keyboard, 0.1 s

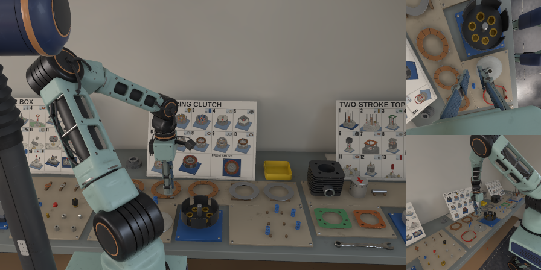R -121 716 1007, 1 100 -1, -6 -1 -100, 27. Base. Camera 824, -1 47 88, 100 2 0

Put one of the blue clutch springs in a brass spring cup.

> a16 f5 w13
